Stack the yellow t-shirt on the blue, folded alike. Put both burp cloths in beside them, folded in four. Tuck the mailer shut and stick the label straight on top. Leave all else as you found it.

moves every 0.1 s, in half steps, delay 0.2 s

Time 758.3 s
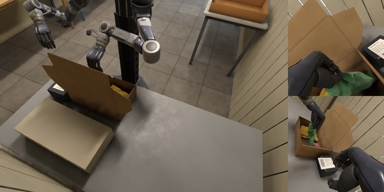C554 R366657453515595473545469417040t515520624i521574626m504574625r487575622l472577609e354668543 L434670415489596475538528588000t517460625i521447626m502454625r487453622l472451609e516632411

L511518512512500495500
L509518511512500495500
L509520511514500494500
L507520507517500493500
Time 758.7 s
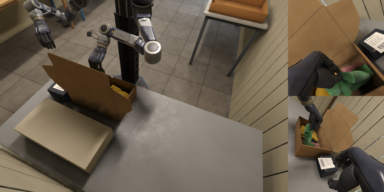C554 R366657453515595473545469417040t515520624i521574626m504574625r487575622l472577609e354668543 L436675418493598484539517590000t517460625i521447626m502454625r487453622l472451609e518634412

L504520504518500492500
L504518504521500492500
L504518504522500490500e504502501
L504520504521500492500e501500501
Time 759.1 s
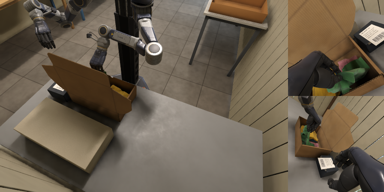C554 R366657453515595473545469417040t515520624i521574626m504574625r487575622l472577609e354668543 L437679419499600498540502592000t517460625i521446626m502454625r487453622l472451609e520636412

L504520504519500490500
L504520504519500490500
L503520503521500492500
L498520496519500493500
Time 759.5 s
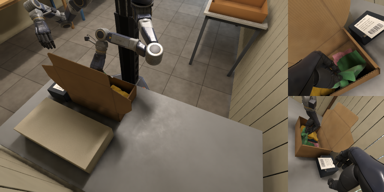C554 R366657453515595473545469417040t515520624i521574626m504574625r487575622l472577609e354668543 L438683420505599512539487591000t517460625i521446626m502454625r487453622l472451609e520637413

L497518489517500493500
L496518486515500492500
L496520486515500492500
L495520488517500493500
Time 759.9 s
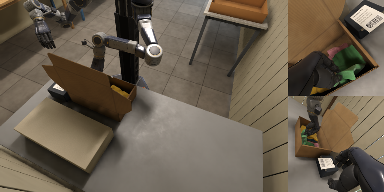C554 R366657453515595473545469417040t515520624i521574626m504574625r487575622l472577609e354668543 L437688419511596526538471588000t517460625i521446626m502454625r487453622l472451609e518639413

L495516488515500495500
L498510493508500497500
hold
hold
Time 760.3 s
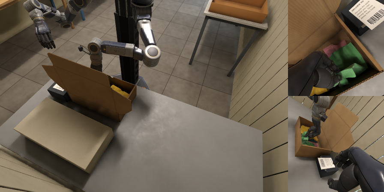C554 R366657453515595473545469417040t515520624i521574626m504574625r487575622l472577609e354668543 L436692417516591538536459584000t517460625i521446626m502454625r487453622l472451609e516641413

L501498501
hold
hold
hold
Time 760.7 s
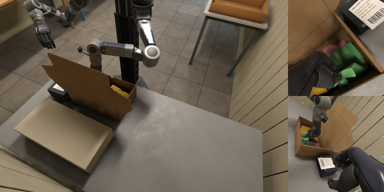C554 R366657453515595473545469417040t515520624i521574626m504574625r487575622l472577609e354668543 L436692417516591538536459584000t517460625i521446626m502454625r487453622l472451609e516641413

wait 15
L498504496
L492508491499502501500e494496497
L490510491497502500500
L490510491497500500500
L491510489497500503500
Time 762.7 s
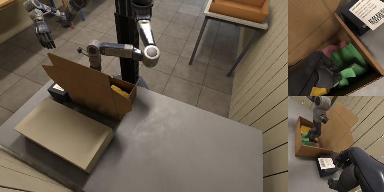C554 R366657453515595473545469417040t515520624i521574626m504574625r487575622l472577609e354668543 L435693415516592537537460584000t517460625i521446626m502454625r487453622l472451609e515640413

L491510489
L492510491497500500500
L492510491496500502500
L491510492495500503500
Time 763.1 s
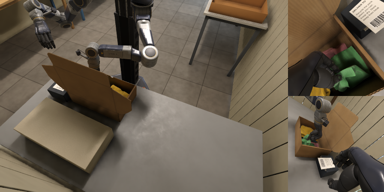C554 R366657453515595473545469417040t515520624i521574626m504574625r487575622l472577609e354668543 L432696413515592536537461584000t517460625i521446626m502454625r487453622l472451609e513641413

L491510492495500503500
L491510492493500502500
L493510493493500502500
L493510493495500503500
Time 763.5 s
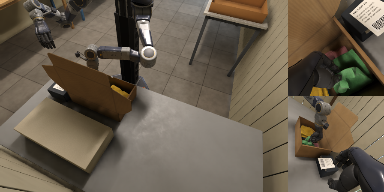C554 R366657453515595473545469417040t515520624i521574626m504574625r487575622l472577609e354668543 L430698410514594532538465586000t517460625i521446626m502454625r487453622l472451609e512642413

L493510493495500503500
L493510493493500505500
L491510495493500505500
L494512495490500505500
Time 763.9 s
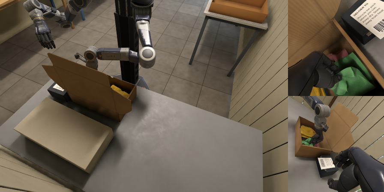C554 R366657453515595473545469417040t515520624i521574626m504574625r487575622l472577609e354668543 L428701408512595527539470587000t517460625i521446626m502454625r487453622l472451609e511643413

L494512495488500505500
L494512495488500505500e497500500
L496510496488500505500
L497504497
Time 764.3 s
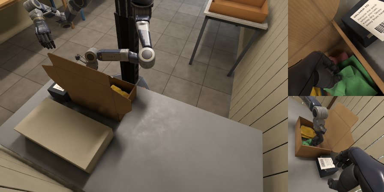C554 R366657453515595473545469417040t515520624i521574626m504574625r487575622l472577609e354668543 L425704406509598519540479589000t517460625i521446626m502454625r487453622l472451609e511644414

L500502500
hold
hold
hold
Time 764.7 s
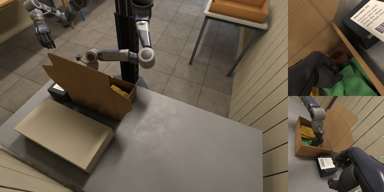C554 R366657453515595473545469417040t515520624i521574626m504574625r487575622l472577609e354668543 L425705406507598516540483590000t517460625i521446626m502454625r487453622l472451609e511645414

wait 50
Lt502470485i499518492m502505496r500497500l500497500
Lt500490495i500503498m501493499r499491501l499490501
L501498501499498501500t499508499i502491499m500485501r500483500l500485500
L500498497495498503500t498514500i503487500m500483501
L498498493489500506500t497516501i502490499m502486500l501495499
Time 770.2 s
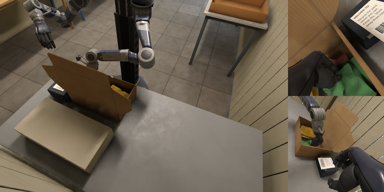C554 R366657453515595473545469417040t515520624i521574626m504574625r487575622l472577609e354668543 L425705406507599516540483590000t518458624i519443626m503449625r487447622l472444610e511645414

L498498493486500506500t499508501i501496500m501494500r500496500l500495500
L498498493486500506500t500502501i500501500m501499500l500496500
L498498490486500506500t500499500m500501500
L498498490486500506500
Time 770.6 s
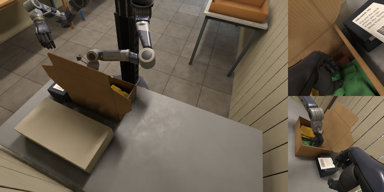C554 R366657453515595473545469417040t515520624i521574626m504574625r487575622l472577609e354668543 L424705403502600506540493591024t515473624i521434626m504434626r487434622l472433609e512646414

L497498492483500507500
L495498490482500508500
L497498489481500510500e504504501
L497498489481500510500e504502501
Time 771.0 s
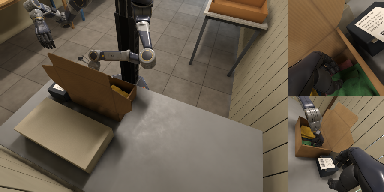C554 R366657453515595473545469417040t515520624i521574626m504574625r487575622l472577609e354668543 L422705400497600494540507592022t515472624i521435626m504434625r487434622l472432609e512647415

L497498489481500510500
L497496492482500508500
L500488497
L501476499
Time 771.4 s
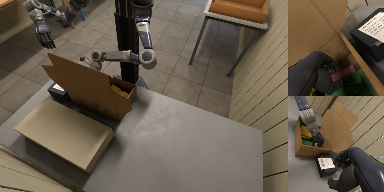C554 R366657453515595473546469417040t515520624i521574626m504574625r487575622l472577609e354668543 L421704398491598481539521590022t515472624i521435626m504434625r487434622l472432609e513649416

L503470500501500499500
L503470503
L503470503503500500500e497480492
L503470503504500498500
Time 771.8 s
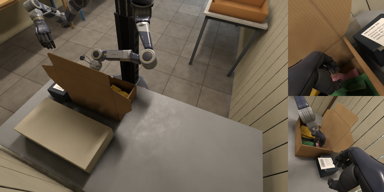C554 R366657453515595473545469417040t515520624i521574626m504574625r487575622l472577609e354668543 L421699397491597479539522589022t515472624i521435626m504434625r487434622l472432609e513647415

L509468514510500495500
L516466525514500494500
L520466526517500493500
L521466527517500493500
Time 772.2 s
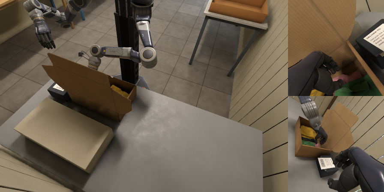C554 R366657453515595473545469417040t515520624i521574626m504574625r487575622l472577609e354668543 L422693399493599485539517590022t515472624i521435626m504434625r487434622l472432609e514642413

L521466527517500493500
L518468524515500492500e501476493
L511480515510500495500
L503492505
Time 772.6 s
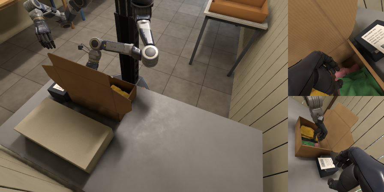C554 R366657453515595473546469417040t515520624i521574626m504574625r487575622l472577609e354668543 L427685406499600499540502592022t515472624i521435626m504434625r487434622l472432609e515638412

hold
hold
Lt504498500i501496500m500499500
Lt527487498i502474500m500488503r500495501l500499500
Lt546468486i503452494m499455503r498473503l496489500
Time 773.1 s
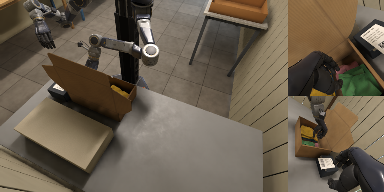C554 R366657453515595473545469417040t515520624i521574626m504574625r487575622l472577609e354668543 L427684407500600500540500592023t518471624i521431626m504433626r487434622l472432609e515638412

Lt544452469i505435475m500437493r496444493l491469494
Lt519444458m501434476r496435478l489456484
Lt495455463i502476482m501461478l492465482
Lt489475480i500493493m500483486l497478483
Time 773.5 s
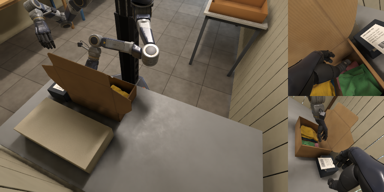C554 R366657453515595473545469417040t515520624i521574626m504574625r487575622l472577609e354668543 L427684407500600500540500592040t570423595i526367607m504367620r483378616l463401604e515638412

Lt493493495i499501501m500497497
Lt498507506i493522518m499522514r500508506l500497497
Lt494521512i491555527m499569517r502543519l501516511
Lt483534511i493578520m501596483r505586500l509559513
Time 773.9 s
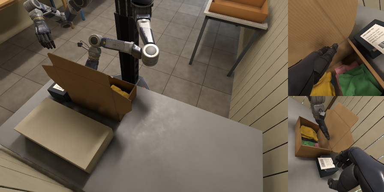C554 R366657453515595473545469417040t515520624i521574626m504574625r487575622l472577609e354668543 L427684407500600500540500592018t558403581i522374613m504367618r483366608l461380588e515638412

Lt471542501i498567505m503574455r507584462l516578483
Lt472536496m502532458r505549446l514557459
Lt482521494i501512497l510520466
Lt492509497i500503499m500502493l503502487
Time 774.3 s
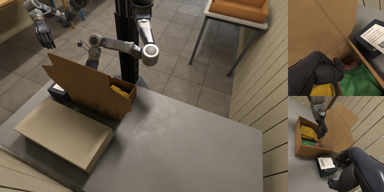C554 R366657453515595473545469417040t515520624i521574626m504574625r487575622l472577609e354668543 L427684407499600500540500592000t528449586i517450625m506456580r490459572l477461569e515638412

Lt496503496m500500495l501500495
L504500504500508500500t497503497l500500496
L506504508503524503500t498502498i500501500
L506508511504534504500
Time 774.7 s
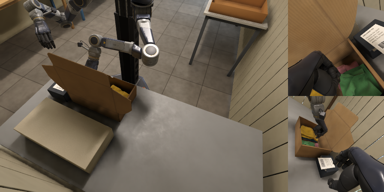C554 R366657453515595473545469417040t515520624i521574626m504574625r487575622l472577609e354668543 L428684407499600500544500590000t522455581i517451625m506456575r490460566l478462561e516638412

L508510512504536504500
L508510512504536504500e540500512
L506508511503536503500e537494509
L506508511503536503500e532492510
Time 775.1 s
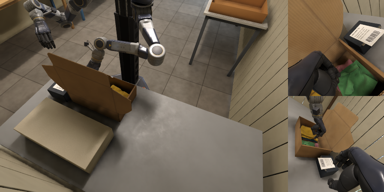C554 R366657453515595473545469417040t515520624i521574626m504574625r487575622l472577609e354668543 L429686410498600504567498574000t521456580i517452625m506456574r490460566l478462560e525639415

L505508512504534504500
L506508511504534504500
L508510512506536503500
L508510512504536504500
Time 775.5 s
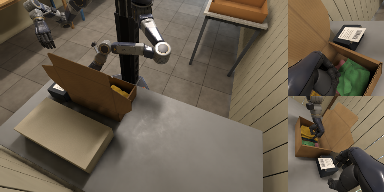C554 R366657453515595473545469417040t515520624i521574626m504574625r487575622l472577609e354668543 L430688412497600508585498553000t521456580i517452625m506456574r490460566l478462560e532637417

L506508511504536504500
L506508511504536504500e509492502
L505510512504536504500
L503512511503534503500
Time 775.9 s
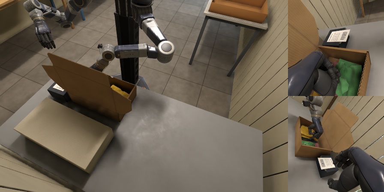C554 R366657453515595473545469417040t515520624i521574626m504574625r487575622l472577609e354668543 L431690414497599512595499531000t521456580i517452625m506456574r490460566l478462560e535636418

L503514508501532501500
L502518507501530501500
L502520507503530500500
L503520508501530499500
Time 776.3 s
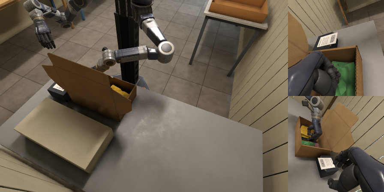C554 R366657453515595473545469417040t515520624i521574626m504574625r487575622l472577609e354668543 L431694416499599515600500507000t521456580i517452625m506456574r490460566l478462560e535639419

L503518508500530500500e481514497
L503518505501530501500e480510495
L502520507503530500500
L502520507501530499500
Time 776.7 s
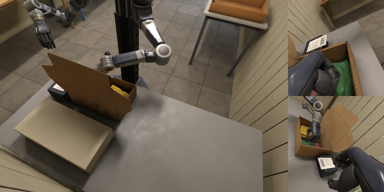C554 R366657453515595473546469417040t515520624i521574626m504574625r487575622l472577609e354668543 L432699418503599516598500481000t521456580i517452625m506456574r490460566l478462560e531642418

L502518507500530500500
L503518505501522501500
L503516503
L503512500500502500500
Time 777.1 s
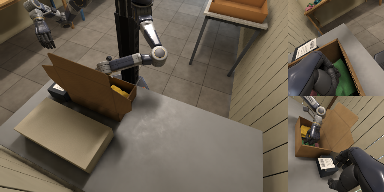C554 R366657453515595473545469417040t515520624i521574626m504574625r487575622l472577609e354668543 L432703419506598516593500463000t521456580i517452625m506456574r490460566l478462560e526645418

L501512501
L501512501
L501512501
L501512501
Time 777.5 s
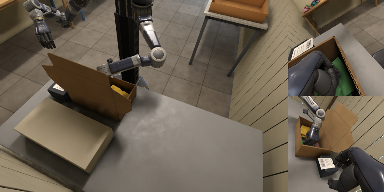C554 R366657453515595473545469417040t515520624i521574626m504574625r487575622l472577609e354668543 L432706419506598516593500463000t521456580i517452625m506456574r490460566l478462560e526647418

L501514501
L501510501
hold
hold
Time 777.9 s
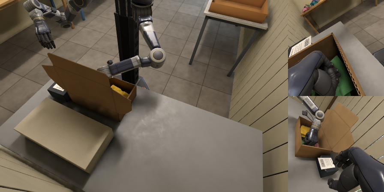C554 R366657453515595473545469417040t515520624i521574626m504574625r487575622l472577609e354668543 L432709419506598516593500463000t521456580i517452625m506456574r490460566l478462560e525649419

hold
L504500496
L504500490
L504500487e495490493
L502500489499500499500e495490493
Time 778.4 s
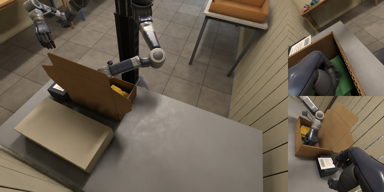C554 R366657453515595473545469417040t515520624i521574626m504574625r487575622l472577609e354668543 L432709417506598516593500463000t521456580i517452625m506456574r490460566l478462560e525649419

L502500489
L504500487
L505498488
L505496488499498501500
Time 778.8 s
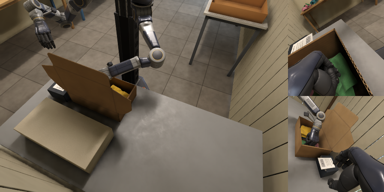C554 R366657453515595473545469417040t515520624i521574626m504574625r487575622l472577609e354668543 L433709414507598516593499463000t521456580i517452625m506456574r490460566l478462560e524647418

L505494486
L505496486497500500500
L504496487
L504496487496500502500
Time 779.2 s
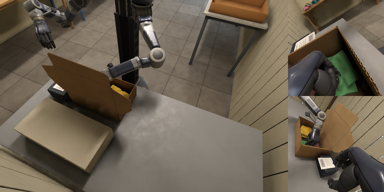C554 R366657453515595473545469417040t515520624i521574626m504574625r487575622l472577609e354668543 L433708411507599515593499463000t521456580i517452625m506456574r490460566l478462560e525647418

L504494487
L505494488
L505496488499500501500
L505496486496500502500
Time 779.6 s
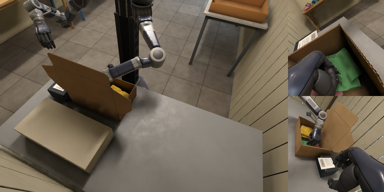C554 R366657453515595473545469417040t515520624i521574626m504574625r487575622l472577609e354668543 L434707408506599513593499463000t521456580i517452625m506456574r490460566l478462560e525647418

L505496486496500502500
L505496486
L505496486496500502500
L504494487
